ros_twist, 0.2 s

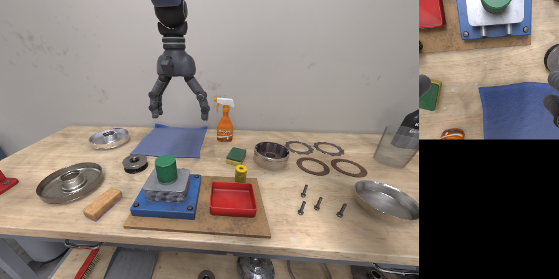R 658 143 251, 0 0 -100, 13 99 0, 136, tips 0 -80 177, 15 79 179, -15 79 179. Camera 147 6 432, 88 7 -47, 8 -100 0

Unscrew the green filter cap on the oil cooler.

twist: {linear: {x: -0.179, y: 0.002, z: -0.046}, angular: {x: 0.00, y: -0.01, z: -1.04}}
gripper: {position: 0.121}
thumb: {thumb_x: 0.000, thumb_y: 0.025, thumb_z: 0.000}
index: {index_x: 0.000, index_y: -0.045, index_z: 0.000}
middle: {middle_x: 0.000, middle_y: -0.045, middle_z: 0.000}
